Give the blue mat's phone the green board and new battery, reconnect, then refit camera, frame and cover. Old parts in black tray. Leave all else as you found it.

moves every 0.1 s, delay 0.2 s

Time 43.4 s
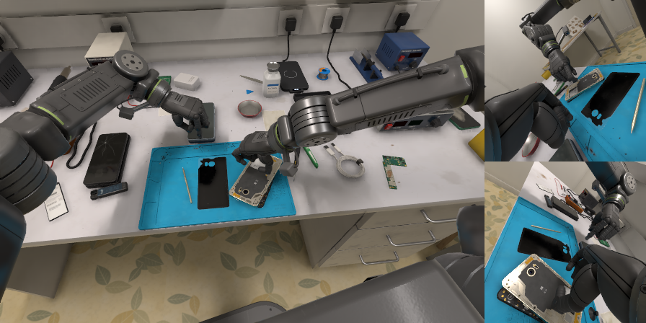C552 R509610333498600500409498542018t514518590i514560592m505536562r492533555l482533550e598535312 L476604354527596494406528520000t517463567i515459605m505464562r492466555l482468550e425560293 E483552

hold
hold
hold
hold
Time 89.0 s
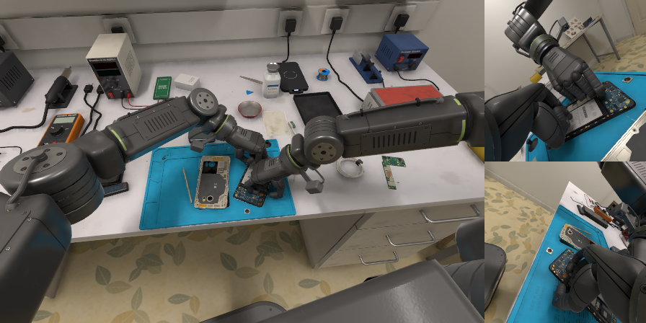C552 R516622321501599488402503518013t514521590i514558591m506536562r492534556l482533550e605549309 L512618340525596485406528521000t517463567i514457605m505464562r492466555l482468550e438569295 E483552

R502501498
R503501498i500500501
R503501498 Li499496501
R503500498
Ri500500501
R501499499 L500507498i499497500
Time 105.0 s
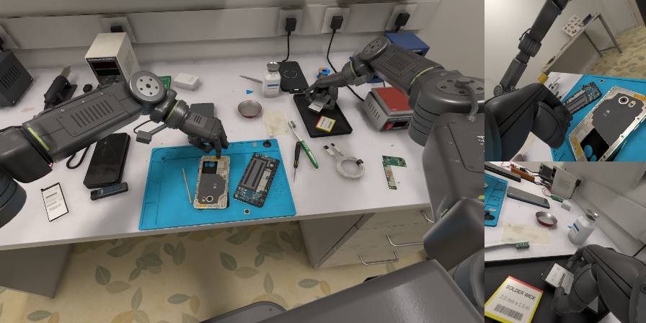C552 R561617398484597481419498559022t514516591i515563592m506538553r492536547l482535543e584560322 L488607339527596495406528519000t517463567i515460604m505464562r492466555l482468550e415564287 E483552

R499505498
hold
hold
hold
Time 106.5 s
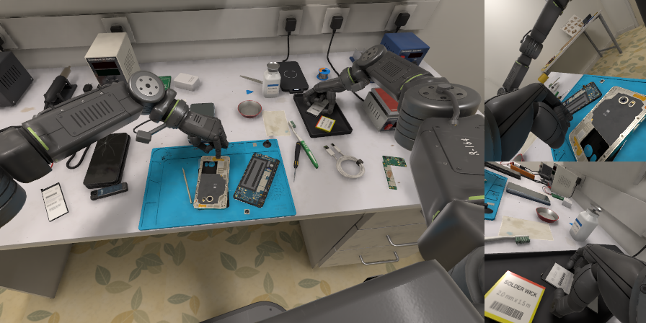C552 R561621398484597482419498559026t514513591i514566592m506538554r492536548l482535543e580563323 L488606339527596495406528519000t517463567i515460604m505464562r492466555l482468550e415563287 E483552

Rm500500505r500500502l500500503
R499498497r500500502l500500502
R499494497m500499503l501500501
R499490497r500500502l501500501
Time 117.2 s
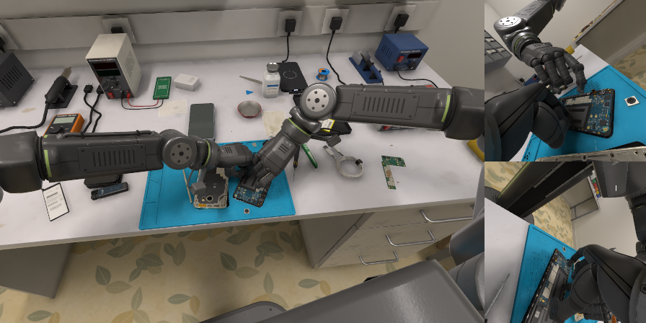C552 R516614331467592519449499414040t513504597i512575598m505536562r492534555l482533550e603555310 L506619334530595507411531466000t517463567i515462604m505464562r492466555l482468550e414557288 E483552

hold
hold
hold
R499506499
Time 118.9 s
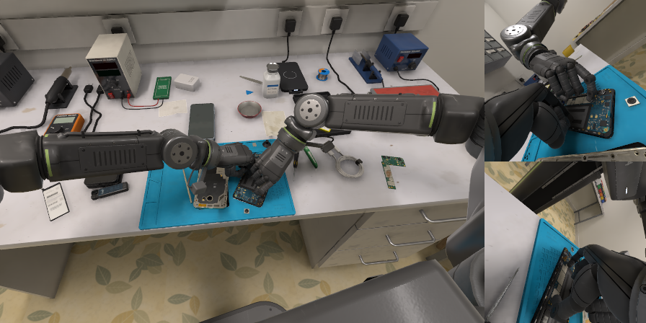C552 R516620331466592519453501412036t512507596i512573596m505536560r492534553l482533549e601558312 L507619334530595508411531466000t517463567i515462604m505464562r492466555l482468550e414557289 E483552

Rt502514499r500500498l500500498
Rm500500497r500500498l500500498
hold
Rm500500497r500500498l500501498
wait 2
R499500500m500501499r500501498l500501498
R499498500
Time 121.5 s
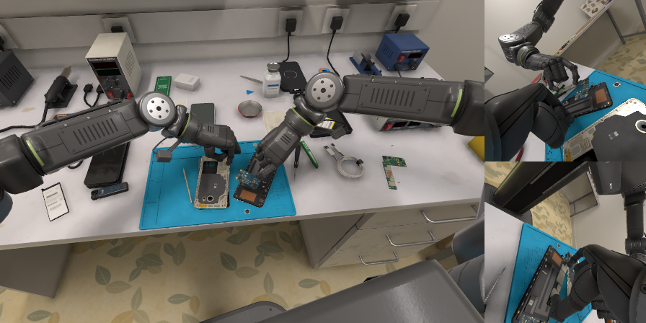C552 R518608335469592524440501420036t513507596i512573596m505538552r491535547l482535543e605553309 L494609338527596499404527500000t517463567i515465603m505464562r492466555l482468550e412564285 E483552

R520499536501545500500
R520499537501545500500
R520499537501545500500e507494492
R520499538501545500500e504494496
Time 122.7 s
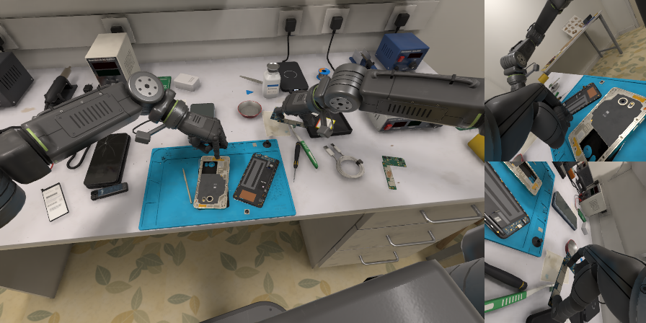C552 R539608372521592532414501552036t511507596i512573596m505538552r491536547l482535543e610550303 L488606339527596495406528519000t517463567i515460605m505464562r492466555l482468550e415564287 E483552

R520498541501546499500t502513498
R520498541501546499500
R520499539501545499500
R518503535501540499500
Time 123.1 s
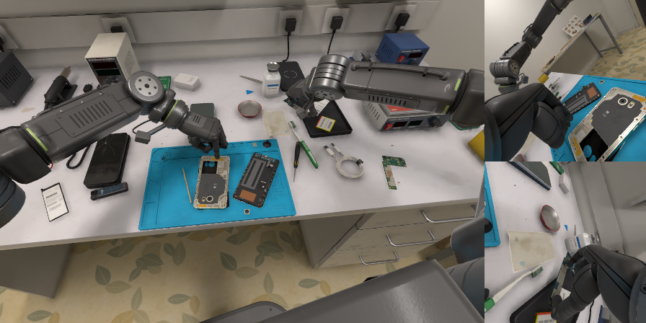C552 R546608385533593518449501586036t511507596i512573596m505538552r491536547l482535543e603550310 L488606339527596495406528519000t517463567i515460605m505464562r492466555l482468550e415564287 E483552

R515507529501533499500
R510513518501522499500
R505516509
R502513502
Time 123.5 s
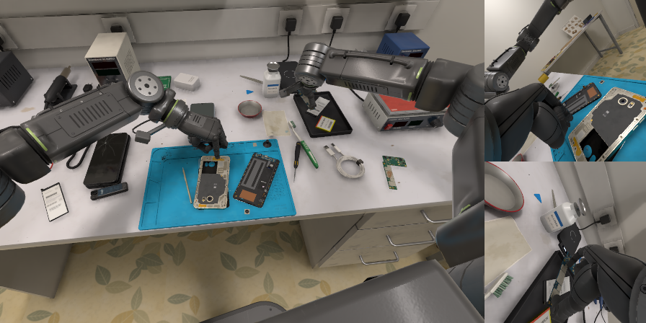C552 R552609395538593503489501599036t512507596i512573597m505538552r491536547l482535543e593551318 L488606339527596495406528519000t517463567i515460605m505464562r492466555l482468550e415564287 E483552

hold
R499503499501500499500
R499500499
hold
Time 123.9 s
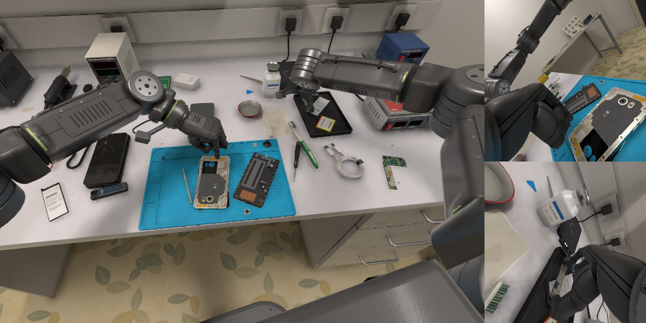C552 R553613397538592501496501600036t512507596i512573597m505538552r491536547l482535543e589554320 L488606339527596495406528519000t517463567i515460605m505464562r492466555l482468550e415564287 E483552

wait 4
R500498498
hold
hold
hold
R500503499
R501508500
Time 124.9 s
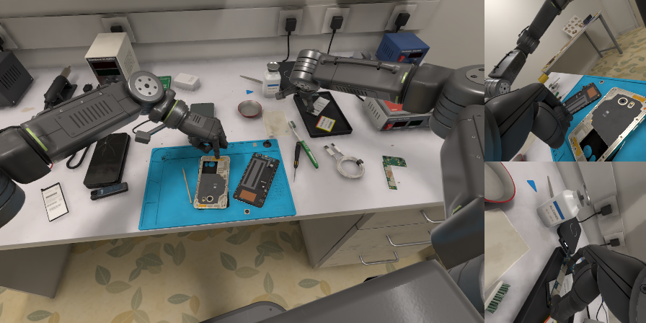C552 R553613397539592502496500600036t512507596i512573597m505538552r491536547l482535543e589554320 L488606339527596494406528519000t517463567i515460605m505464562r492466555l482468550e415564287 E483552

R501512500e496504502
R500514499e495503502
R499512499
R499509499
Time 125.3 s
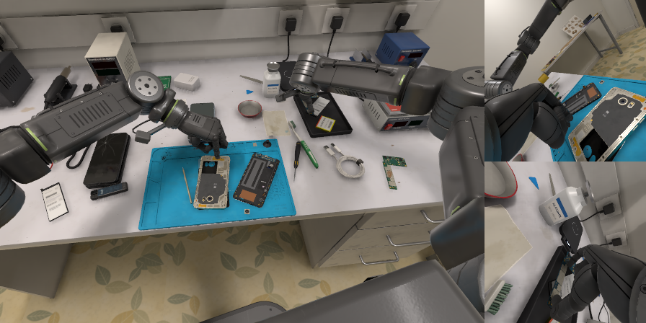C552 R553615397539592502496500600036t512507596i512573597m505538552r491536547l482535543e589554320 L488606339527596495406528519000t517463567i515460605m505464562r492466555l482468550e415563287 E483552

hold
R500502499
hold
hold
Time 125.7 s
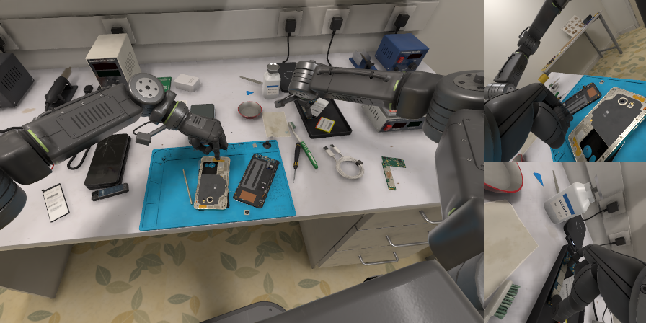C552 R553620397539592502496500600036t512507596i512573597m505538552r491536547l482535543e588556320 L488607339527596495406528519000t517463567i515460605m505464562r492466555l482468550e415564287 E483552

hold
Rt501510499i501489499
Rt500504500i500496500
Rt500499501i500501501
Rt500498502i500502502
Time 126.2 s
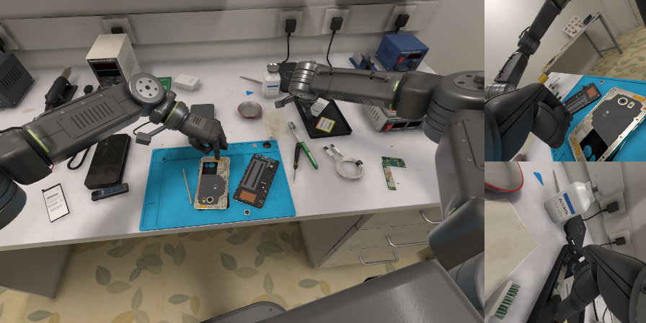C552 R553620397539592502496500600036t512507596i512573597m505538552r491536547l482535543e588556320 L488607339527596495406528519000t517463567i515460605m505464562r492466555l482468550e415564287 E483552

Rt500498502
hold
R499499499t500499501i500501501
hold
R500499499
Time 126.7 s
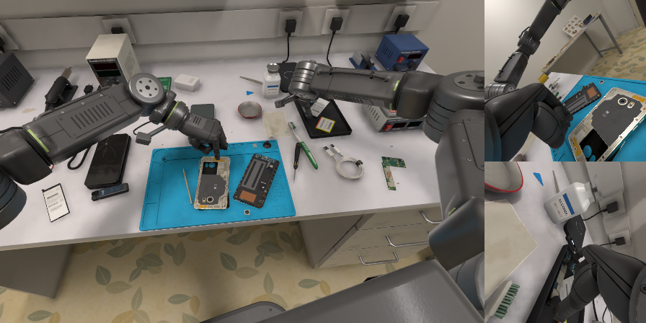C552 R553619397539592502496500600038t511506598i512575599m505538552r491536547l482535543e588556320 L488607339527596495406528519000t517463567i515460605m505464562r492466555l482468550e415564287 E483552

R500497498t501498501
R500495498i501500500
R500490499
R499487499
R499489499t501500499m500499502r500500501l500500501
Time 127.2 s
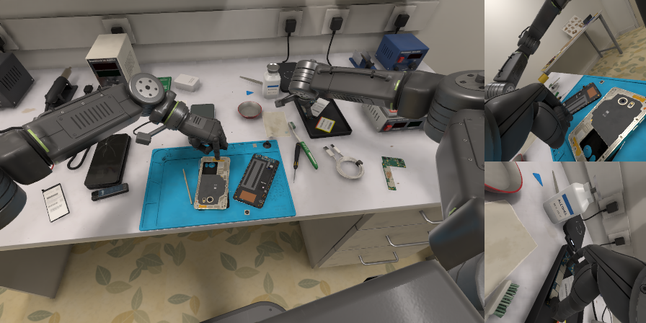C552 R553619397539592502496500600040t511504599i512575599m505538552r491536547l482535543e588556320 L488607339527596494406528519000t517463567i515460605m505464562r492466555l482468550e415564287 E483552

Rt501500499i500501500m500499505r500499503l500499503
Rt501499499
R500498499m500500505r500498505l501498505
Rm500500505r500500504l500500503
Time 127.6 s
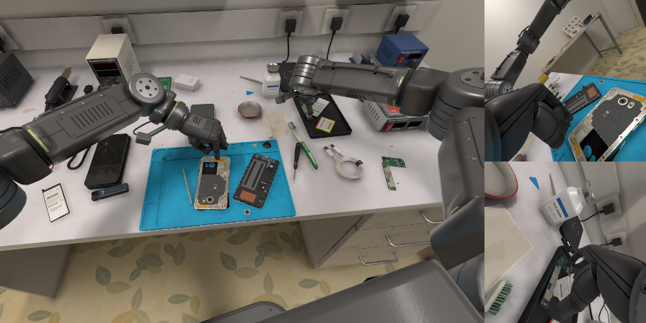C552 R553616397539592502495500600040t513504598i513575599m505537555r491535549l482534544e589555320 L488607339527596495406528519000t517463567i515460605m505464562r492466555l482468550e415564287 E483552

Rr500500503
R499496499m500499503r500499503l500500503
R500486498t500500499i500499499r500500502l501499502
R504476496m500500501
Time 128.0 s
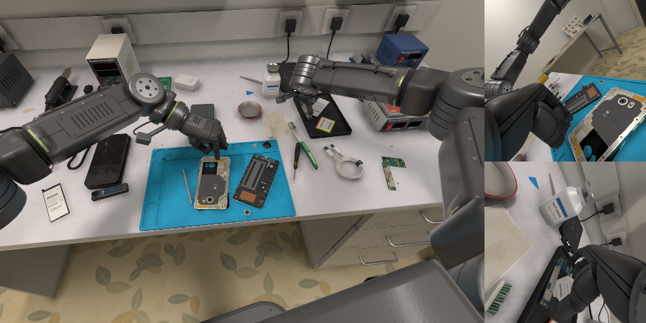C552 R553616397539592502496500600041t513503598i513576599m505537561r492535553l481534548e589555320 L488607339527596494406528519000t517463567i515460605m505464562r492466555l482468550e415564287 E483552

R520475486r500500501
R538481475500501500500
R551489464499503500500
R556494457499504500500
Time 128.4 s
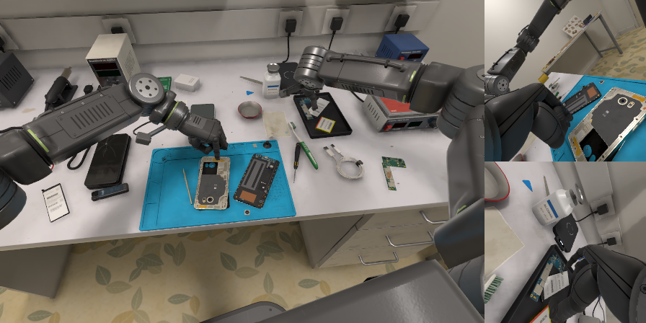C552 R557610395539592502495500600040t513503597i513575598m505537562r492534555l482533550e592553318 L488607339527596494406528519000t517463567i515460605m505464562r492466555l482468550e415564287 E483552

R554497450499506500500
R550499445500507500500
R545499440500509500500
R541499437499510500500
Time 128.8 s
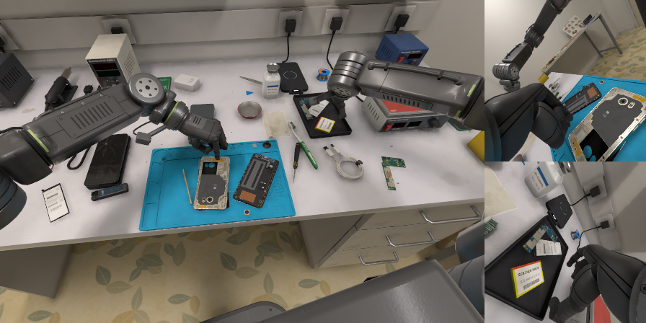C552 R573608382539592500500500600040t513503597i513575598m505537562r492534555l482533550e607552307 L488607339527596494406528519000t517463567i515460605m505464562r492466555l482468550e415564287 E483552

R537499434499510500500
R532500435499511500500
R525500444499509500500
R518500455499508500500
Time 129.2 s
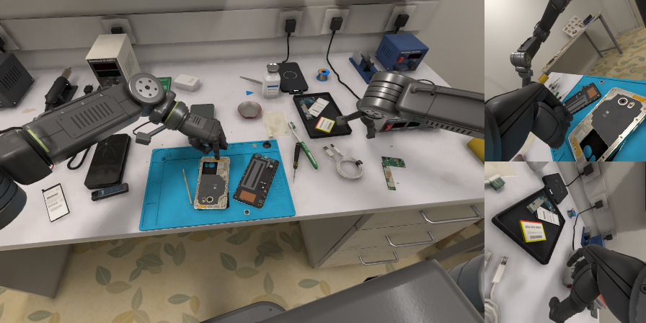C552 R586608363538592497510500600040t513503597i513575598m505537562r492534555l482533550e619552290 L488607339527596494406528519000t517463567i515460605m505464562r492466555l482468550e415564287 E483552

R513499464499506500500e509492475 Le500500501
R510499469499506499500e507488480 Le501500502
R510501470499505499500
R511509467499506499500
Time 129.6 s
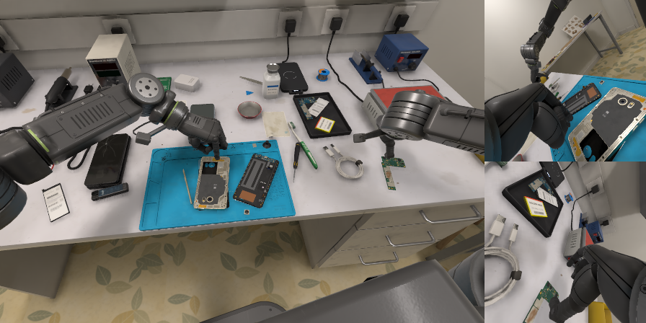C552 R593608349537592493518500598040t513503597i513575598m505537562r492534555l482533550e625551277 L488607339527596494406528519000t517463567i515460605m505464562r492466555l482468550e415564287 E483552

R511519465499506500500
R509526472
R505526482500503500500
R502519492
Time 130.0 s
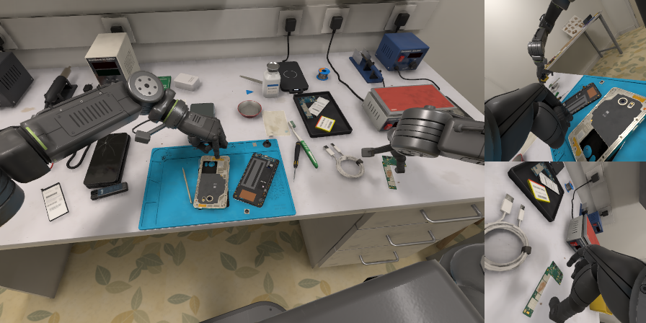C552 R596611339538592490524501597040t513503597i513575598m505537562r492534555l482533550e627546271 L488606339527596494406528519000t517463567i515460605m505464562r492466555l482468550e415563287 E483552

hold
hold
hold
hold
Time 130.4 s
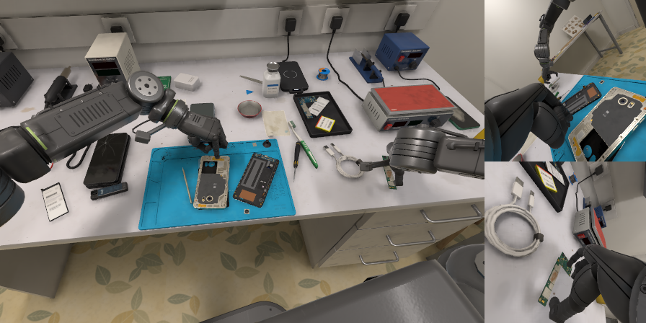C552 R597617336537592489526501597040t513503597i513575598m505537562r492534555l482533550e627545271 L488606339527596494406528519000t517463567i515460605m505464562r492466555l482468550e414563287 E483552

R499505500
R498511500
R498513500
R499511500
hold
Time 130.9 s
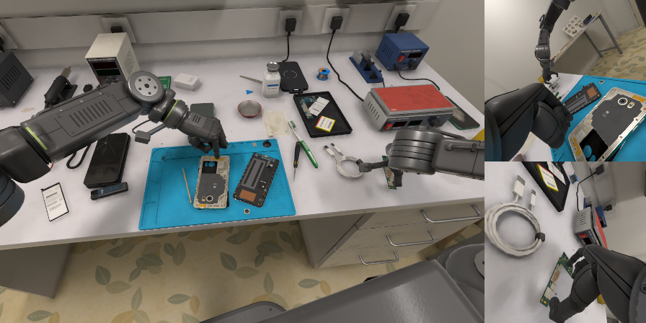C552 R597618336537592489526501597040t513503597i513575598m505537562r492534555l482533550e627546272 L488606339527596495406528519000t517463567i515460605m505464562r492466555l482468550e414563287 E483552

Ri500501500
hold
hold
R500502499t501505495i501496495
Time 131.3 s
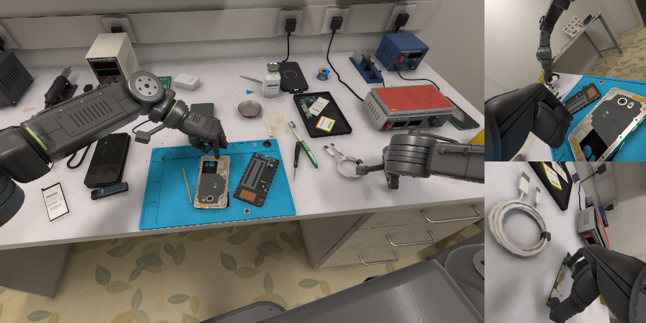C552 R597621337537592490526500597040t512503597i512574598m505537562r492534555l482533550e627547273 L488606339527596495406528519000t517463567i515460605m505464562r492466555l482468550e415563288 E483552

Rt501506500i501495500
R500502499t501512499i502489499m500500497r500500497l500500498
Rt501515500i502485499
Rl501500498
Rm500500497r500500498l501500498
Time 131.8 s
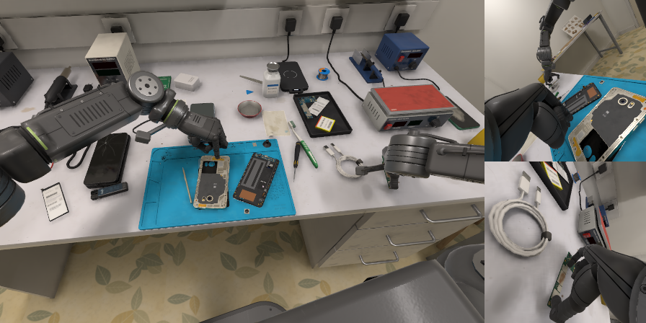C552 R597621337537592489526501597037t512506595i512573596m505537562r492534555l482533550e627547273 L488606339527596494406528519000t517463567i515460605m505464562r492466555l482468550e415563288 E483552

Rr500500498
Rm500500497r500500498l500500498
hold
Rm500500497r500500498l500500498
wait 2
R500498499m500501498r500501498l500501499
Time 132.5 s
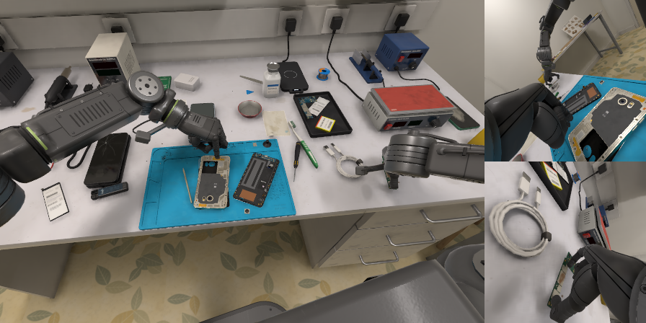C552 R597621337537592489526501597036t512506596i512573596m505537555r492534550l482533545e627547273 L488606339527596495406528519000t517463567i515460605m505464562r492466555l482468550e415563288 E483552

R500495499
R499489499
R499485499
R499486498r499501499l500501499
hold
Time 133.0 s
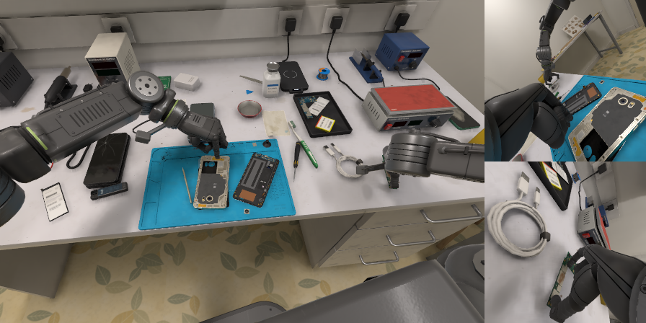C552 R597620336537592489526501597037t512506596i512573596m505538553r492534548l482534544e626547272 L488606339527596494406528519000t517463567i515460605m505464562r492466555l482468550e414563287 E483552

hold
hold
hold
R497486500500498500500
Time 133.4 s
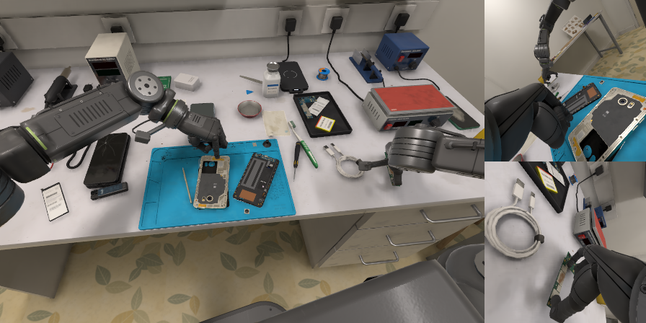C552 R597617336537592489526501597037t512506596i512573596m505538553r491535547l482535543e627546271 L488606339527596494406528519000t517463567i515460605m505464562r492466555l482468550e414563287 E483552

R494475501500494500500
R485470504500483500500
R475474507500471500500
R467483510500462500500
R463491511500458500500
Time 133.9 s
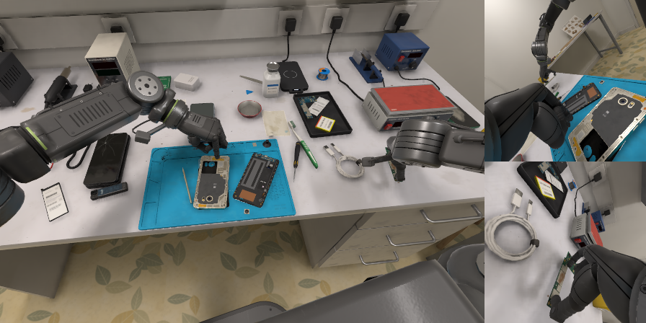C552 R595611337538592491520501598037t512506596i512573596m505538553r491535547l482535543e627544269 L488606339527596494406528519000t517463567i515460605m505464562r492466555l482468550e414563287 E483552

R461496511501456500500
R460498509501456501500
R459499508501455501500
R457499506500455501500
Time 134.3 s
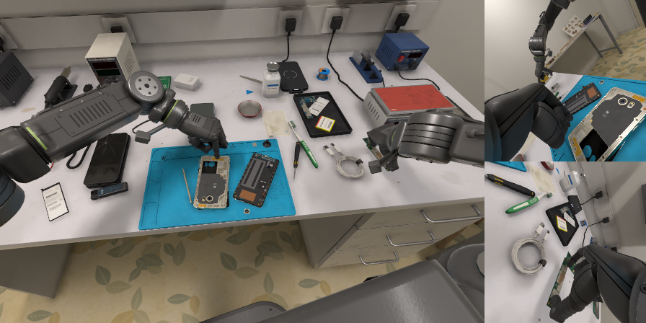C552 R584607341539592507478502597037t512506596i512573596m505538553r491535547l482535543e627542268 L488606339527596494406528519000t517463567i515460605m505464562r492466555l482468550e415563287 E483552

R456499505500455501500
R455499503500455501500
R454499502501456501500
R454499500501456501500
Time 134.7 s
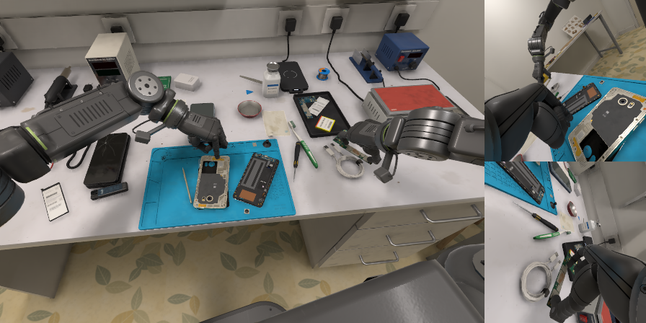C552 R571607344530592524434502576037t512506596i512573596m505538553r491535547l482535543e627542269 L488606339527596495406528519000t517463567i515460605m505464562r492466555l482468550e415563287 E483552

R454499497501456501500
R454499494501455501500
R453499492500455502500
R454499490500455501500
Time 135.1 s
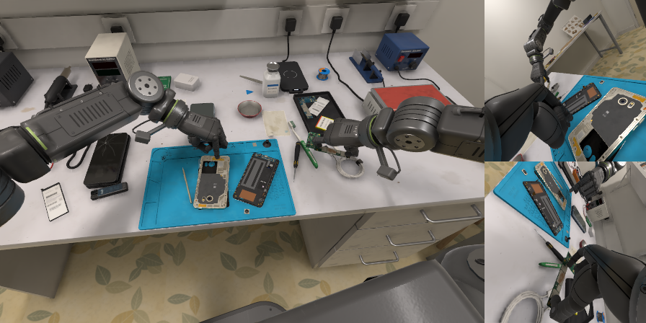C552 R557607345516592536407502537037t512506596i512573596m505538553r491535547l482535543e626546275 L488606339527596495406528519000t517463567i515460605m505464562r492466555l482468550e415563287 E483552

R454498488500455501500
R455499486500455501500e482524536
R457499484500455501500e478524537
R458498483501455501500
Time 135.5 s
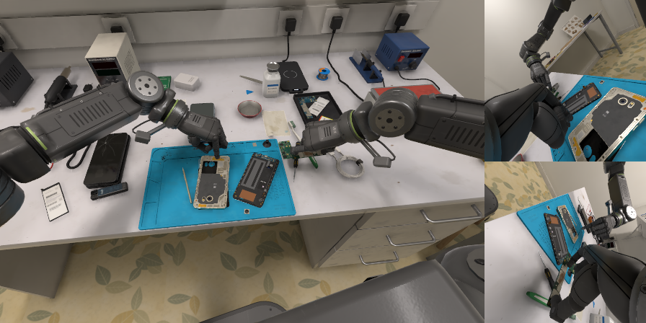C552 R542607342497592538401501489037t512506596i512573596m505538553r491535547l482535543e622554284 L488606339527596495406528519000t517463567i515460605m505464562r492466555l482468550e415563287 E483552

R460498481500455501500
R461500480500456501500
R464507481500458501500
R467515483500462501500
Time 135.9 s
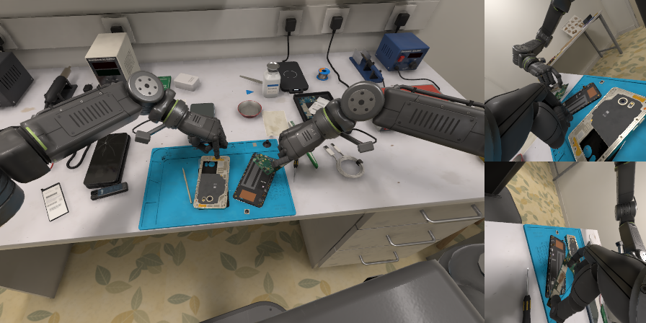C552 R528607337478592532418501443037t512506596i512573596m505538553r491535547l482535543e615561296 L488606339527596495406528519000t517463567i515460605m505464562r492466555l482468550e415563287 E483552

R476522487500473500500
R486524492
R494518496
R499510498501498500500
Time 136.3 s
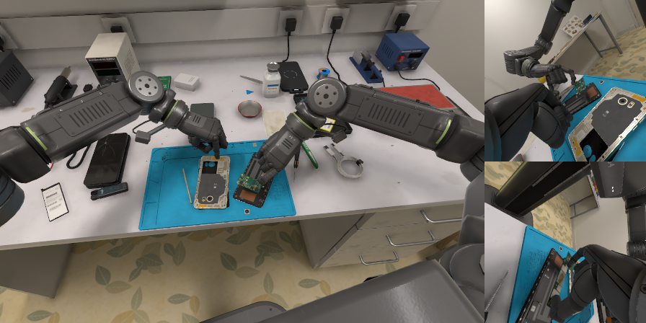C552 R517611331466592520448500414037t512506596i512573596m505538553r491535547l482535543e604569306 L488606339527596495406528519000t517463567i515460605m505464562r492466555l482468550e415563287 E483552

hold
hold
R499500499500500500500
hold
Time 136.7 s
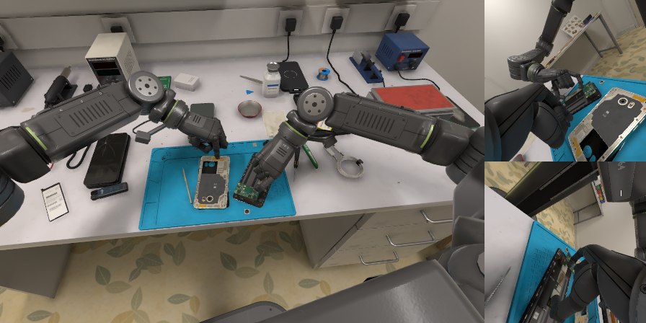C552 R516616330465592519453500412037t512506596i512573596m505538553r491535547l482535543e602572307 L488606339527596495406528519000t517463567i515460605m505464562r492466555l482468550e415563287 E483552

R499500499
R500504499
R500507499
R500508498
R500507497
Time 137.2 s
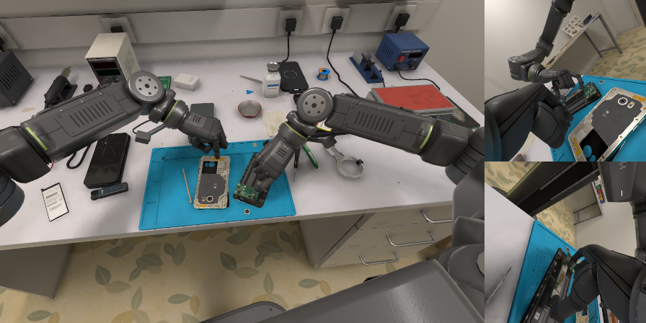C552 R516617330465592519453500412037t512506596i512573596m505538553r491535547l482535543e602572307 L488606339527596494406528519000t517463567i515460605m505464562r492466555l482468550e415563287 E483552

R501506498
R500506498
R500506499
R500505499
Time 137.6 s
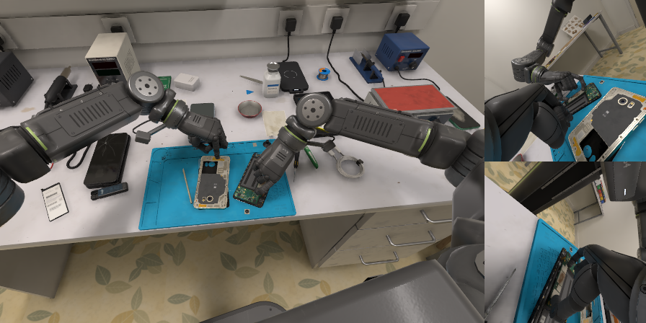C552 R516619330465592519453500412037t513506596i512573596m505538553r491535547l482535543e602573306 L488606339527596495406528519000t517463567i515460605m505464562r492466555l482468550e415563287 E483552

R500506499
hold
R499506499
R499505499
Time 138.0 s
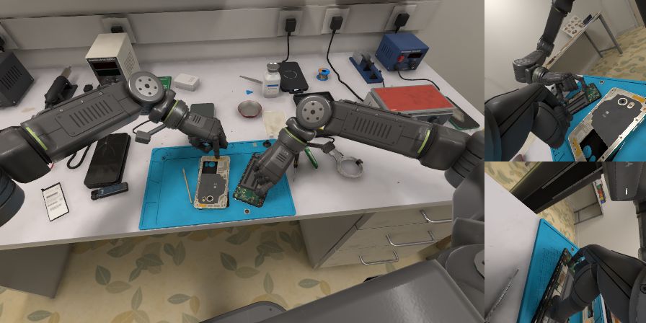C552 R516620330465592519453500412037t511506596i512573596m505538553r491535547l482535543e602573306 L488606339527596495406528519000t517463567i515460605m505464562r492466555l482468550e415563288 E483552

R499502499
R499499499
R499498500
hold
R500499499
hold
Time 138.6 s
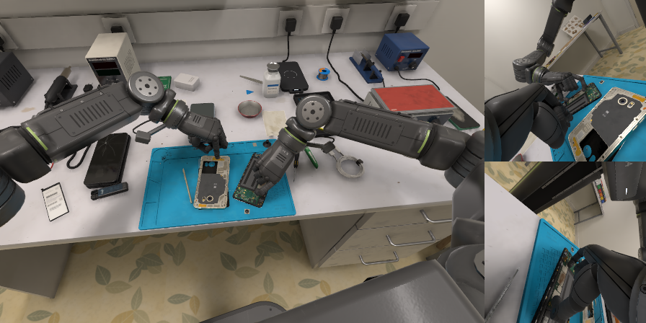C552 R516620330465592519453500412037t512506596i512572596m505538553r491535547l482535543e602573306 L488606339527596494406528519000t517463567i515460605m505464562r492466555l482468550e415563287 E483552

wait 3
R500499499t501507499i501493499 L488499495500496501500
R500498499t501500500i500501500 L474498490500491502500
Rt500499501i500501501 L455497484500485502500
R499496499t500498502i500501502 L442496479499480503500
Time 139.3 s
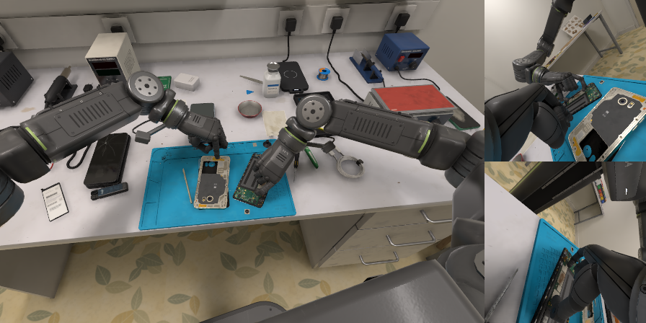C552 R516620330465592519453500412037t512506596i512573596m505538553r491535547l482535543e602573306 L488606339527596495406528518000t517463567i515460605m505464562r492466555l482468550e414563287 E483552

R499492499i500502502m500500501r500500501l500500501 L434495476499477503500e443489450
R499485499500501500500m500499505r500498503l500499503 L431495475499476503500e445486443
R497474502499506500500t500499500m500498506r500499505e501489503 L430494474499476503500e451485441
R494465505498513499500t501499500m500499506l501499504 L429495474499476503500e457486438
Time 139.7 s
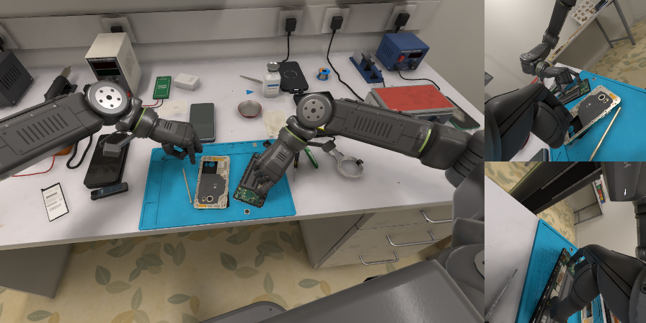C552 R516619330465592519453500412039t512504597i512574598m505538553r491535547l482535543e603573306 L472606334525597499403525500000t517463567i515460605m505464562r492466555l482468550e398561275 E483552

R489467511496523499500m500500505r500500502l500500503 L429495474498475503500
R485476516495533498500r500500502 L429495474498475503500
R482485519493539498500l500500501 L430495475498475503500
R481492521493542498500m500500501r500500502l501500501 L430495475499476504500
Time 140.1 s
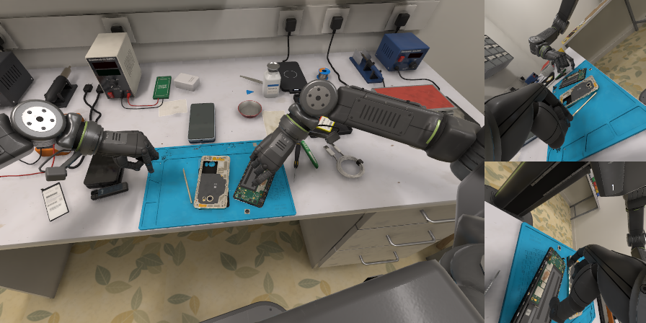C552 R515610332468593521443499418040t513503598i512575598m505536560r491534552l482533547e603569307 L449604326521598505406522474000t517463567i515460605m505464562r492466555l482468550e383556255 E483552

R481495521493544498500e495495506 L432495476499477504500
R480496522493544498500r500500502 L435495477499478504500
R480496522493544498500l500500501 L446496480499481503500
R480496522493544499500i500501500 L460497485499486502500
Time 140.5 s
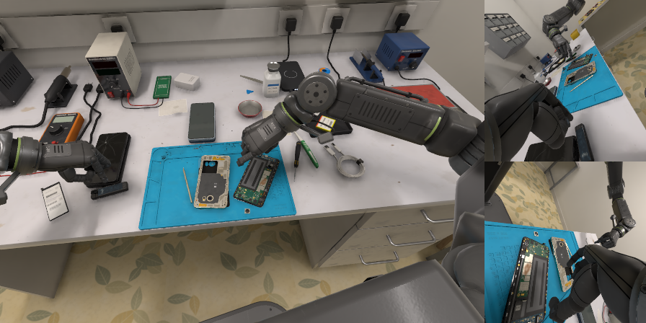C552 R509606339482595524414496450040t513503598i512575598m505537562r491534554l482534549e602568309 L427602319516598509416518449000t517463567i515460605m505464562r492466555l482468550e377554235 E483552

R481496523493544499500l500499501 L476498491499491502500
R481496523493545499500
R481496524493545498500 L496499498
R481497524494545499500 L499499499500500500500
